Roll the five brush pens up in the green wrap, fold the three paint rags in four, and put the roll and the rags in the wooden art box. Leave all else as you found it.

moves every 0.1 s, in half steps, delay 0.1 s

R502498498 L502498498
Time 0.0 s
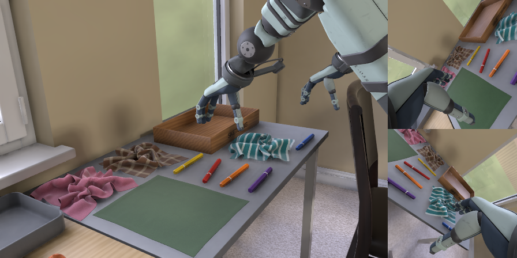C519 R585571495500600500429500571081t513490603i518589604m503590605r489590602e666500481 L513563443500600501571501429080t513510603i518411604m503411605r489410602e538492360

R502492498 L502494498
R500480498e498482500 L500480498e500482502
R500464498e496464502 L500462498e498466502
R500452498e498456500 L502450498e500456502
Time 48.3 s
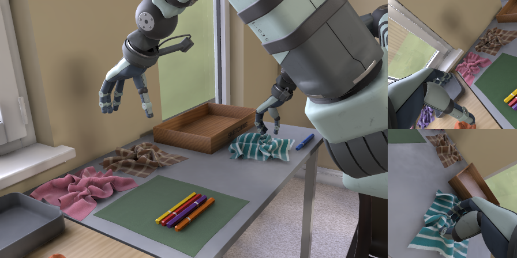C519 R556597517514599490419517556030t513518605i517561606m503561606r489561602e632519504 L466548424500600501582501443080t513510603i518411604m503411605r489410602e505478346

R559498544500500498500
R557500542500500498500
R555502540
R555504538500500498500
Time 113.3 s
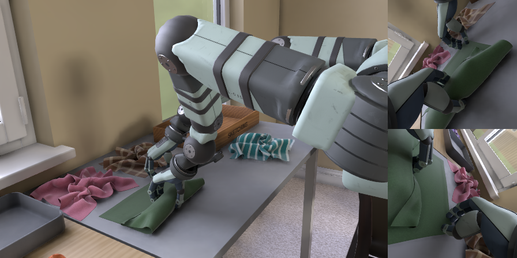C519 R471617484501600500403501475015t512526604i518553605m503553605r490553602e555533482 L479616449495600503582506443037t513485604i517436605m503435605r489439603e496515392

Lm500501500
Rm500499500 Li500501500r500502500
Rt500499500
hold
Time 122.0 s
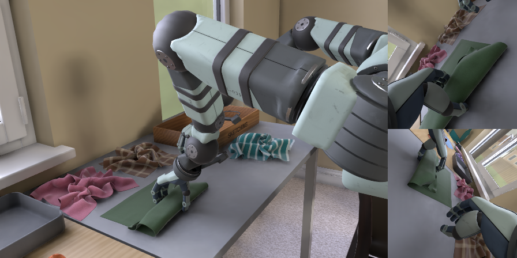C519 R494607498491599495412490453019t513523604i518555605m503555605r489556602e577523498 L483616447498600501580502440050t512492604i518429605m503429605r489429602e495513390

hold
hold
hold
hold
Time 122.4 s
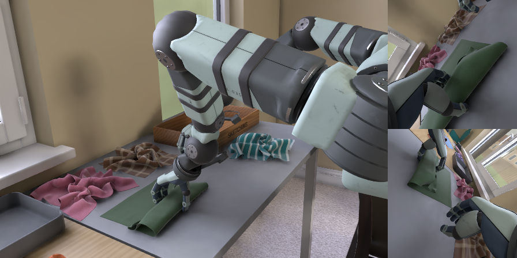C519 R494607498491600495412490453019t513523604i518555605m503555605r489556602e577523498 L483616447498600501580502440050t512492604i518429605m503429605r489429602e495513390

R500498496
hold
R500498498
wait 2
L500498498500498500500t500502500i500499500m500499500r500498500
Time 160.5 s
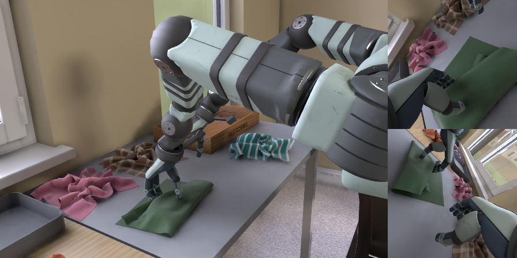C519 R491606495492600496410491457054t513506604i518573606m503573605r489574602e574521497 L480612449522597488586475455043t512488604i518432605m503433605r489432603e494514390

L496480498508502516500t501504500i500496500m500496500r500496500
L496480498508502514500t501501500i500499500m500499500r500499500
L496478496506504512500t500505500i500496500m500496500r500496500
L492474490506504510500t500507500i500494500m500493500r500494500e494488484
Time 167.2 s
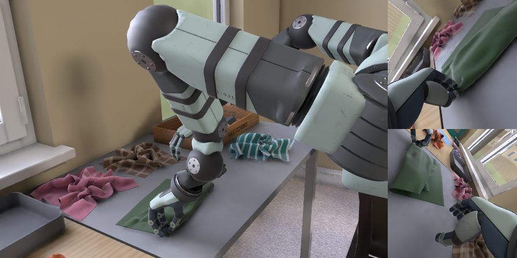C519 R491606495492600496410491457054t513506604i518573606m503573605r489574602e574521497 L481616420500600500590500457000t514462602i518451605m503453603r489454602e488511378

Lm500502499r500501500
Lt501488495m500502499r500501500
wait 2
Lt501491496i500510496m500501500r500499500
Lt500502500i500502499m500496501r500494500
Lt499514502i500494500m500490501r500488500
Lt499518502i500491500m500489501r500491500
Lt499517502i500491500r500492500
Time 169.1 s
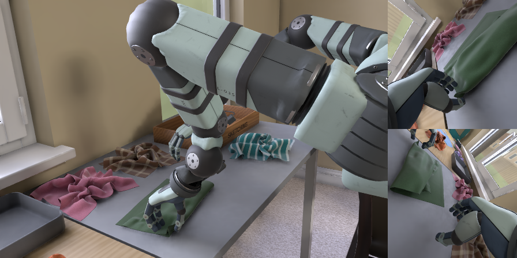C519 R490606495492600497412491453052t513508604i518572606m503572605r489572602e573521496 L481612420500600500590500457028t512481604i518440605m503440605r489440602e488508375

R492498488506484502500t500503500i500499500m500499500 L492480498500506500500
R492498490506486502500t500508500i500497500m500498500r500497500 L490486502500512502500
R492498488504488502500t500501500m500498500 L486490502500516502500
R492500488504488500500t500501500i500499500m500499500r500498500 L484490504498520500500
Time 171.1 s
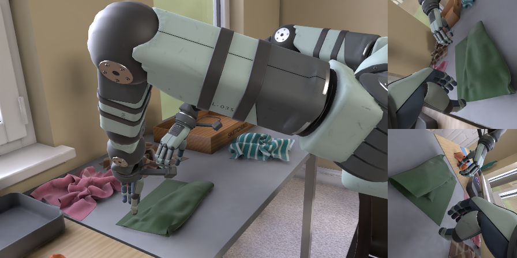C519 R480608483483598506442495419032t512517604i518562605m503562605r489563602e560527487 L461605429490600500510501401033t512484604i518438605m503438605r489438602e482510353

R492502486504488504500 L489508518502536504500
R494504486502488504500 L491510518502536502500
R494504488502488504500 L490510516504534502500
R494504488502490504500 L492512514504532502500
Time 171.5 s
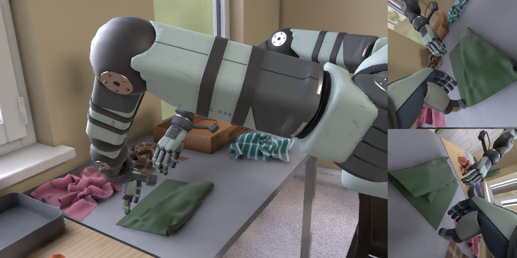C519 R477609481480598507450496414033t512517604i518562605m503562605r489563602e558529485 L458607433489599504482502402033t512484604i518438605m503438605r489438602e481514357

R496504488502492504500 L494512514502528502500
R498504492502494504500 L496512512502522502500
R498506494502494502500 L498512508502514502500
R500506496 L498512504502510502500
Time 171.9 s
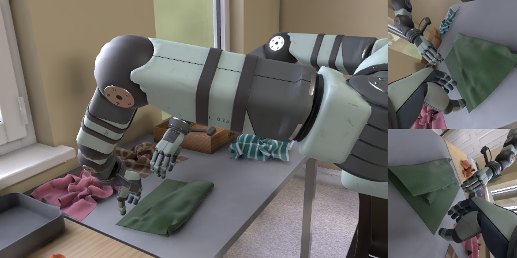C519 R475611479477597507456496411033t512516604i518562605m503562605r489563602e556531484 L456610436489599509462504408033t512484604i518438605m503438605r489438602e480520362

R502510496 L500514502
R502512498 L502514500
R502514498 L502514500
R504510500 L502510500
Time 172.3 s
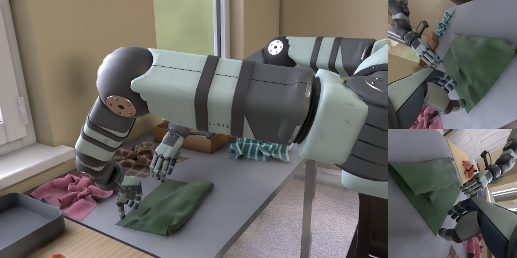C519 R475613478476597507457496410033t512516604i518562605m503562605r489563602e555533483 L456613437488599510457504410033t512484604i518438605m503438605r489438602e480523364

R504504500 L502504500
hold
hold
hold
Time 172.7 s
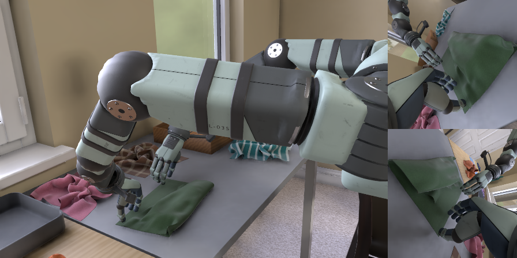C519 R475615478476597507457496410033t512516604i518562605m503562605r489563602e555535483 L456615437488599510458504410033t512484604i518438605m503438605r489438602e480524364

hold
hold
R504498500 L504498498
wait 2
L502498500
hold
R502498498 L500498502
R500500494 L496500504
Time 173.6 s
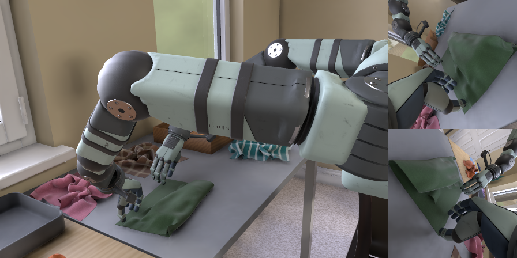C519 R475615478476597507457496410033t512516604i518562605m503562605r489563602e555535483 L456615437488599510458504410033t512484604i518438605m503438605r489438602e480524364

R498500492 L492500506
R496500492 L492500506
R498502494 L494502506
R502506496 L498506502
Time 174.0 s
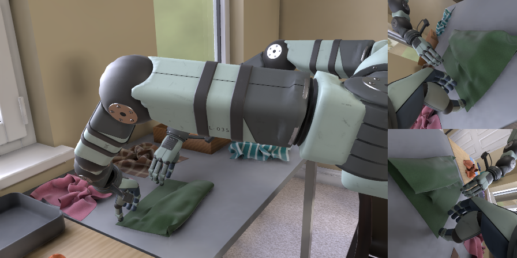C519 R474615477476597507457496410033t512516604i518562605m503562605r489563602e555535482 L454615438488599510457504410033t512484604i518438605m503438605r489438602e480526365

R502506498 L500506500
R502502498
hold
hold
R502500498 L502502498t501500500
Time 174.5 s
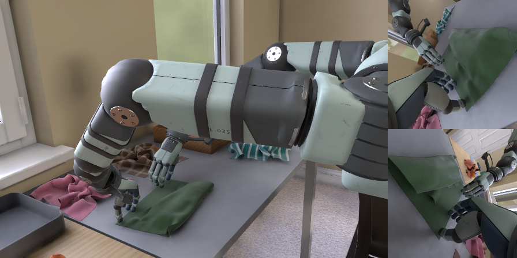C519 R474617477476597507457496410033t512516604i518562605m503562605r489563602e554537481 L454616439488599510457504410033t512484604i518438605m503438605r489438602e480527366

R502504500 L502504498
R502506500 L502506498
R500508500
L500508500
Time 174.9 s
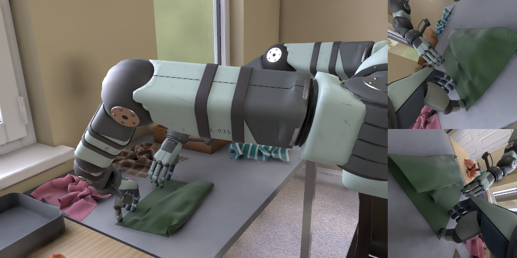C519 R474617477476597507457496410033t512517604i518562605m503562605r489563602e554538481 L454616439488599510458504410032t512484604i518438605m503438605r489438602e480527366

L500508500
R502510500 Lt501499501
Ri500501500
hold
Rt501500501
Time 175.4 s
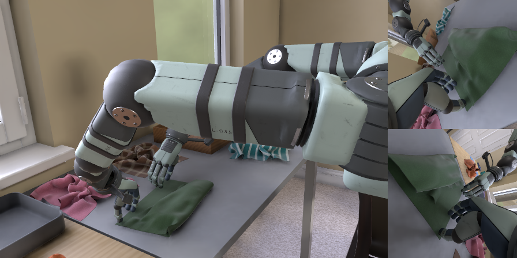C519 R474617477476597507457496410033t512516604i518562605m503562605r489563602e554538481 L454616439488599510458504410033t513484605i518438605m503438605r489438602e480528367

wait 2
Rt501501500r500497500 Lt500497499r500502500
R502510498t501507499i500496500m500498500r500494500 L502510500t500493499i500503500m500501500r500505500
R502508496t501513497i500492499m500496499 L502508502t501488497i500505499m500503499r500505500
Rt502521495i500488498m500494499 L504508502t502482496i499509498m500505499
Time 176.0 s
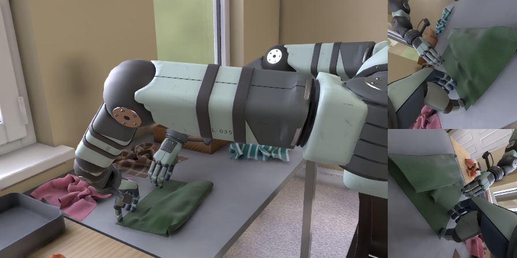C519 R473617476476597507457496410026t512522604i517560605m503560605r489558602e554538481 L453616439488599510458504410026t512479604i518440605m503439605r489442602e480528367

R504508498t502521493i500487497m500493498r500497500 L504506502t503479493i499512497m501507498r500502500
R504508500t501514496m500494499r500497500 L504506500t502484495r500502500
Ri500491498m500495499r500496500 Lt501490496i500509498m500505499r500503500
R506508502t500499501i500494499m500497500r500496500 L502506500t500497500m500504500r500504500
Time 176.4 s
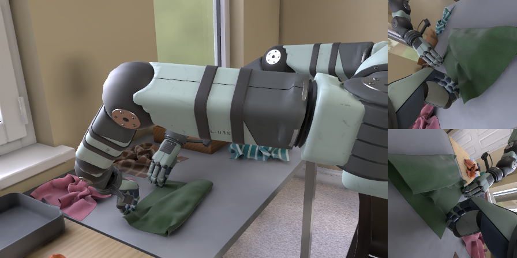C519 R473617476476597506457495410000t514541598i518552604m503553603r490555602e553538480 L454617440488599511457505410001t514460598i517448603m504446603r489444602e480528367

R504508500m500498500r500496500 Lt500497500i500507499r500504500
Rt500497502m500499501r500496500 L502508500t500498500i500506499m500502500r500504500
Rt500499501m500499500 L502508500t500496499i500507499m500503500r500503500
R504510502m500499500r500498500 L502510500t500497499i500506499r500503500
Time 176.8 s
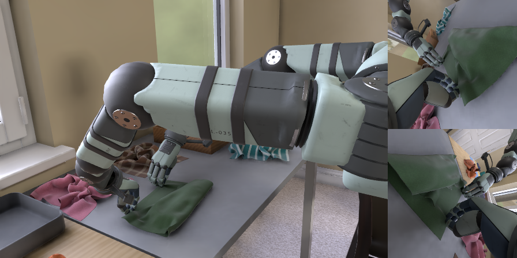C519 R473617475476597506457495410000t514539600i517550603m503551604r490550602e553539480 L454617440488599511457505410000t514461600i517450603m504449603r489449602e480529367

R504510500t500504499i500494499m500497500r500498500 L504510500t501494498i500507498
R504510500 L504510500m500502500r500502500
R504510500t501509496i500492498m500496499 Lt501490496i500508497m500503499r500502500
R504512500t501510496i500492498m500496499r500498500 L504510502i500509497
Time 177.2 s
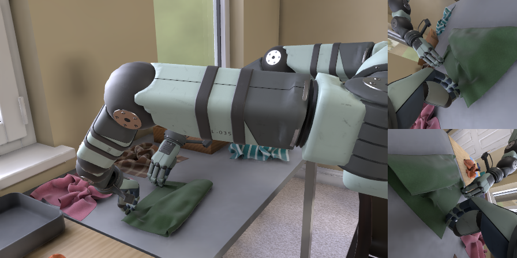C519 R472617475476597506457495410000t514539600i518547603m503548604r490548602e553539480 L454617441488599511457505410000t514461600i517451604m504452603r489451602e480529368

R504512500t502510496i499491497 Lt501489495
R504510500t502511495i499491497m500497499r500498500 L504508502t501489495i499510497m500501500r500501500
R504510500t502512495i499491497m500497499r500498500 Lt501488495m500501500r500501500
R502510498i500490497 L504510502
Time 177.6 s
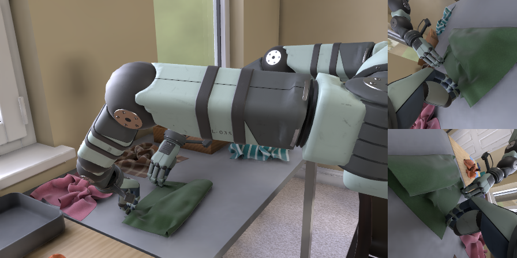C519 R472617474476597507457495410000t513540601i517546604m503546603r490546603e553539480 L454617441488599511457505410000t514461601i518451604m504454602r489453602e480529368

Rt503513494r500498500 L504510502i500510496m500502500r500501500
Ri500490496m500497499 Lt502487494i500511496r500501500
Rr500498500 Lr500502500
Rm501496499 L504508498
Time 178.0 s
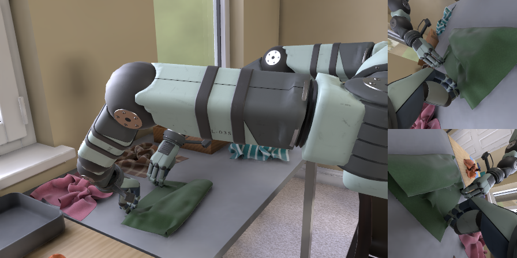C519 R472617474476597507457495410000t512543600i518543603m503545603r489544603e553539479 L454617442488599511457505410000t513460601i518452604m504455603r489454602e480529368

Lt502487494i499511496m500502499
Ri498492497
Rt503511495
Li498512496
hold
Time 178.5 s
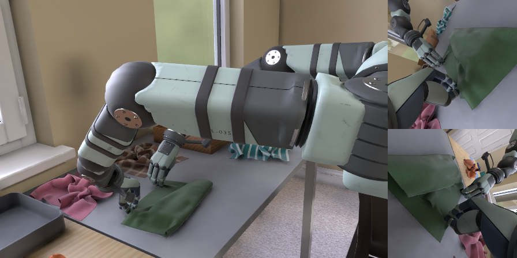C519 R472617474476597507457495410000t511542600i517543603m504545604r490543603e553539479 L454616442488599511457505410000t512460601i518451604m503455603r489455602e480528368

Rt504512494i499491496r500499500 Lt503487494r500501500
R504512502m500495498
hold
Li500513495
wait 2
Lm500503500
hold
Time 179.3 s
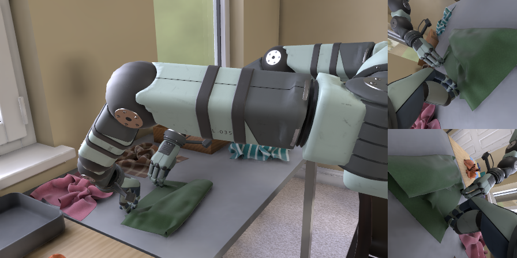C519 R472617474476597506457495410000t510542601i516543603m503545604r490542603e553539479 L455616442488599511457505410000t512460601i517452605m503456603r489456602e480529368

Lt503486493m500503499
R504508504 L502508498r500501500
R504504502500500498500 L504506498500500504500
R504500502500500496500 L506502496500500506500
R506494500500500496500 L506498496500500508500i499513495
R506488500 L506494496502500508500
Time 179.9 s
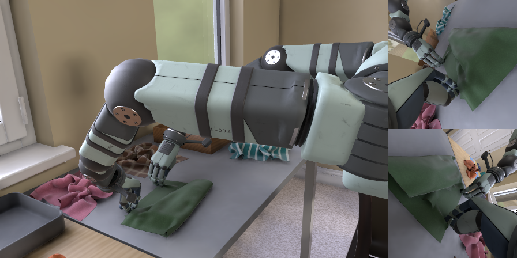C519 R472617474477597506457496410000t510542601i516543604m503545604r490542603e553538479 L455616442486598512457505410000t512459601i517451605m503456603r489457602e480527368

R508486498500500498500t504509496i500492497m500496499 L508490496502500506500
R510484496t503503499i501496498m500498499 L510486496t503489495i500512495m501502499
R510484496500500502500t503505498i501494498 L510486496500500502500t502496499i500508497m501500500
R510486496t504509496i500491496m501496498r500499500 L508486496502498504500t502498500i500507498m500499501
